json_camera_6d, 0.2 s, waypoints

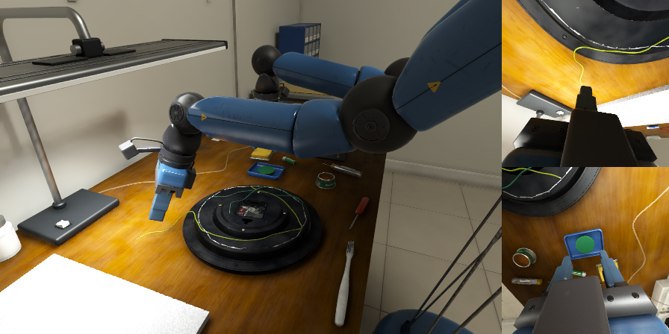R 43 -60 858, 2 89 46, -91 -18 38, 53. L -192 96 634, -37 86 34, 26 45 -86, 0. Camera 428, -2 -89 -46
{"right": {"position": [0.043, -0.060, 0.858], "rotation": [-0.421, 0.421, -0.804, -0.907, -0.179, 0.381], "gripper": 0.053}, "left": {"position": [-0.192, 0.096, 0.634], "rotation": [0.892, 0.230, 0.389, 0.259, 0.446, -0.857], "gripper": 0.000}}

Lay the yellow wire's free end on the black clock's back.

{"right": {"position": [0.043, -0.060, 0.858], "rotation": [-0.421, 0.421, -0.804, -0.907, -0.179, 0.381], "gripper": 0.053}, "left": {"position": [-0.175, 0.099, 0.656], "rotation": [0.923, 0.118, 0.365, 0.281, 0.440, -0.853], "gripper": 0.026}}
